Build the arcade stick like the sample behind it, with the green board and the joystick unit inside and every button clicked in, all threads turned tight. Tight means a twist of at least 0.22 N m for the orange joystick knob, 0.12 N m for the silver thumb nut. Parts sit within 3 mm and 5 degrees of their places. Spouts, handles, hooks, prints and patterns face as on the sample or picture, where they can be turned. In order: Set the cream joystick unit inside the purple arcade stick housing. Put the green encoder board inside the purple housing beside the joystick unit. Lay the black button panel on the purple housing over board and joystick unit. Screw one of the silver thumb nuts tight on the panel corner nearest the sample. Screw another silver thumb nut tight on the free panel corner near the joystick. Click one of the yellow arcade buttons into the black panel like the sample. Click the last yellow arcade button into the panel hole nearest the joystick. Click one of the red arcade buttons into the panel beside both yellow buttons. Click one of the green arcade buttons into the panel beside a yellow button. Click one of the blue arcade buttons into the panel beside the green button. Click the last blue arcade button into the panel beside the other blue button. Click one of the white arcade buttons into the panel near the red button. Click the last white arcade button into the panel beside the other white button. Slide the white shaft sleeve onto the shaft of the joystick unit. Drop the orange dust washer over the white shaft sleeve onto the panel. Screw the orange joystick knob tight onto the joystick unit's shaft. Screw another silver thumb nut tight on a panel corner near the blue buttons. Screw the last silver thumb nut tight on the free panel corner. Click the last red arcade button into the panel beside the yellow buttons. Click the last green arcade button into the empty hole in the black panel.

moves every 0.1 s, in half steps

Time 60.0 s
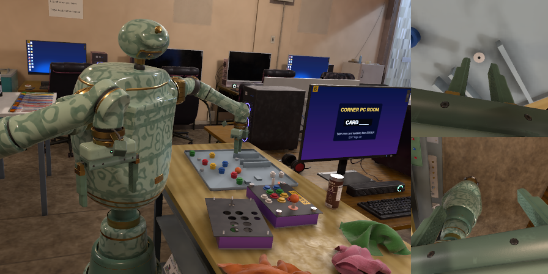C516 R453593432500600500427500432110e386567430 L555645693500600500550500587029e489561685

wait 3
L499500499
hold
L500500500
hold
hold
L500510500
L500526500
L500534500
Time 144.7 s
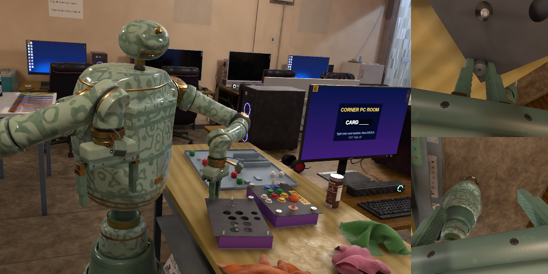C516 R453593432500600500427500432110e386567430 L520645547500600500447500415019e545588615

L500498500500496500500
L500498500500546500500
L500498500500584500500e493514501
L500498500500600500500
L499498499500598500500
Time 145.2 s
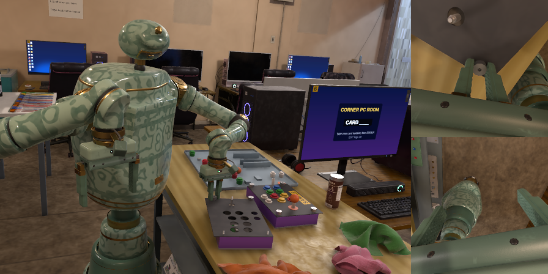C516 R453593432500600500427500432110e386567430 L520645547500600500408500461019e544590615

L499498499500586500500
L499498499500572500500
L499498499500566500500
L499498499500560500500
L499498499500538500500e496508498
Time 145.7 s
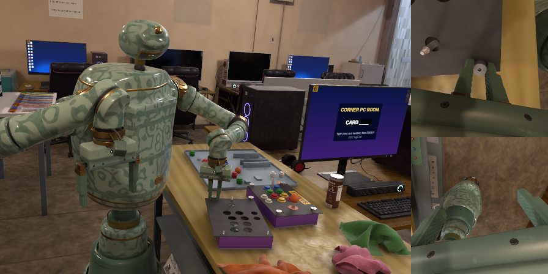C516 R453593432500600500427500432110e386567430 L520645547500600500403500523019e543592616

hold
hold
L500500500500500500500
hold
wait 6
L500500500500500500510
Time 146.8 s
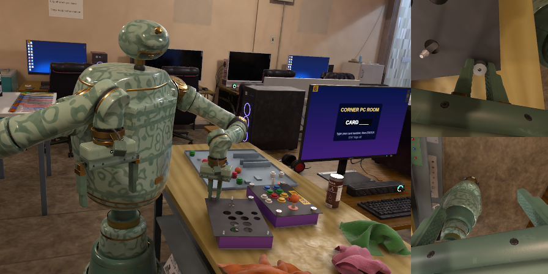C516 R453593432500600500427500432110e386567430 L520645547500600500403500525019e543592616

hold
hold
L499484501
L499462501500496500500
L511444514500484500500
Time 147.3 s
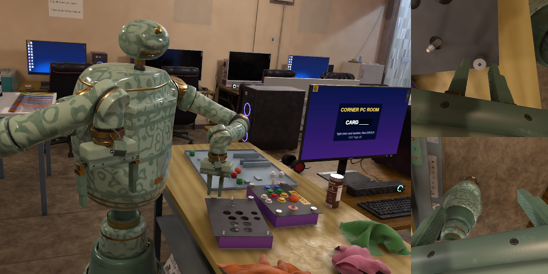C516 R453593432500600500427500432110e386567430 L520640548500600500403500523029e544589615

L527434537500468500503
L544442558500456500500
L556462573500452500500
L562478582501450501500
L563488586501446501500
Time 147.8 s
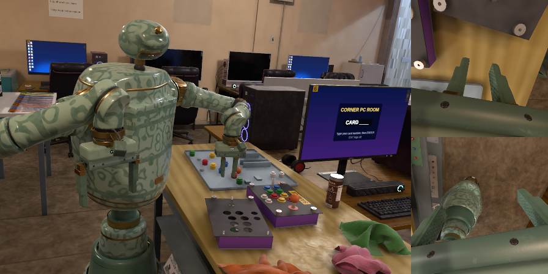C516 R453593432500600500427500432110e386567430 L535628566500600500402500479032e544576635

L562494588500444500500
L557498589500444500500
L553500590501444499500
L553500593501442499500
L547500596500440500500
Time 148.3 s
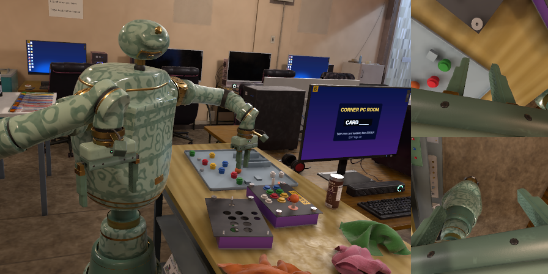C516 R453593432500600500427500432110e386567430 L550628592500600500428500430032e531569659

L540500597501440501500
L535498600503438500500
L526498602501438499500
L518500605501438499500
L508500606500438500500
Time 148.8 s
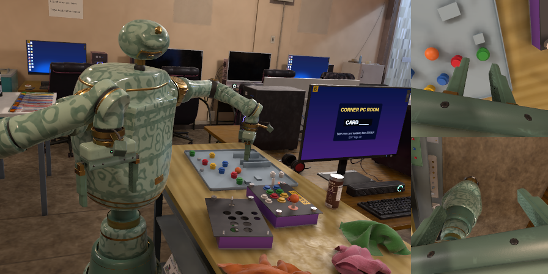C516 R453593432500600500427500432110e386567430 L557628621500600500481500402032e515561675

L499500606500438500500
L489500604500440500500
L479500603501440501500
L472498601503440500500
L465498600501440499500e425470520
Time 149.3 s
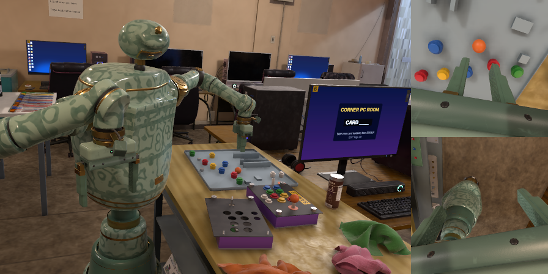C516 R453593432500600500427500432110e386567430 L552628650500600501539501408032e495550683

L458500598500442500500e423470515
L453500595500442500500e432466507
L448500594501444501500e432468504
L446500591501446501500e435476501
L443504588500448500500
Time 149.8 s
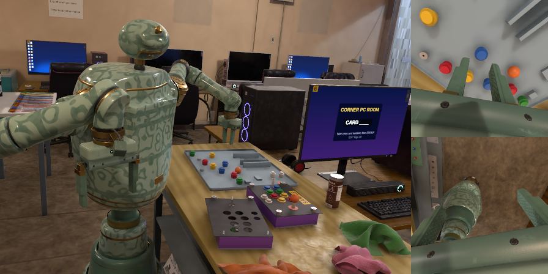C516 R453593432500600500427500432110e386567430 L538628676500600501581500442032e475542685

L442510586500450500500
L442516586500452500500
L447530578501460501500
L453546564501472501500e480518502
L468552545500486500500
